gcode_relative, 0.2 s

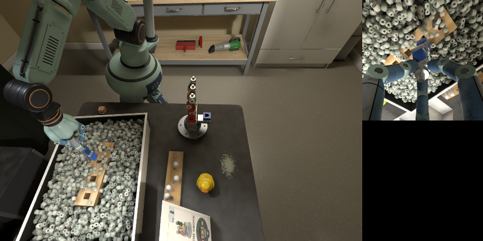R 128 -534 235, 0 -1 -100, 71 71 -1, 18, tips 0 -17 145, 15 9 145, -15 8 145. Base. Camera 640 -603 802, -34 49 -81, 86 51 -5

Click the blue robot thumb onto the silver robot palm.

G91 G1 X0.0 Y0.0 Z0.0 A0.0 B0.0 C0.0 S3.4
